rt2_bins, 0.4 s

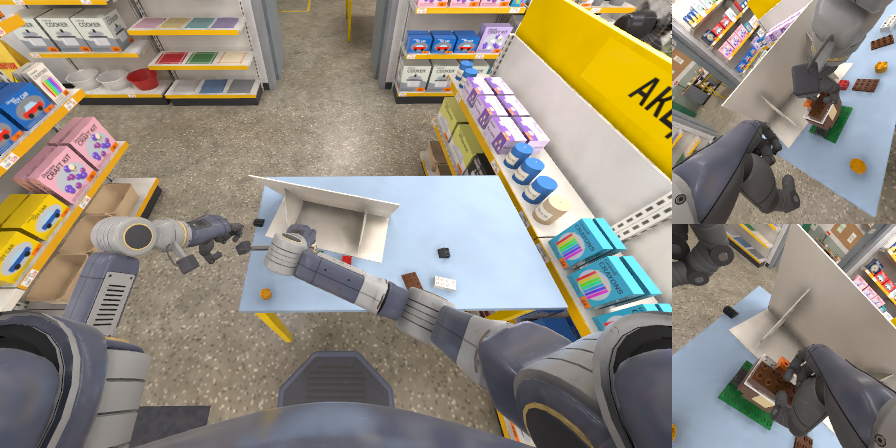R 437 112 878, 0 1 -100, 100 -5 0, 8, tips 18 31 107, 18 62 108, 6 45 63, -10 43 56, -22 42 51. L 403 281 952, 1 0 -100, -82 57 -1, 24, tips 17 -20 107, 17 -74 108, 6 -44 74, -9 -41 66, -21 -39 60. Base. Head 0 56. Camera 104 2 1512, 56 0 -83, 0 -100 0

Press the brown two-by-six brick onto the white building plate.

0 127 129 126 128 128 128 255 128 128 128 128 128 128 128 128 128 128 128 128 128 128 128 128 128 128 128 128 128 192 128 128 128 128 128 128 128 128 128 128 128 128 128 128 128 128 128 128 128 128
